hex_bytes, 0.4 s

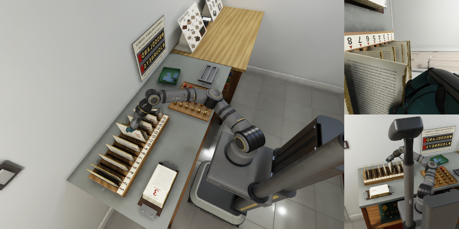R -246 718 446, -60 78 17, -29 -1 -96, 1, tips 13 34 104, 18 48 104, 4 46 105. Base. Camera 887, -3 81 59, 100 4 0

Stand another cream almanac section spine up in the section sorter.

8387E08BA8058047D9FFF800800800800800800800800800800800800
